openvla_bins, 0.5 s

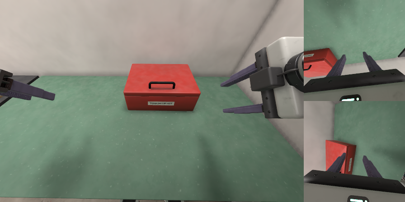R 228 -12 319, 1 17 99, -2 99 -17, 70. L -379 -16 354, 1 21 98, -100 -1 2, 70. Base. Head 0 46. Camera 1282, 0 -70 -72

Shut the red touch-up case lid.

129 129 128 128 128 128 139 128 128 128 128 128 128 139 128 128 128 128 128
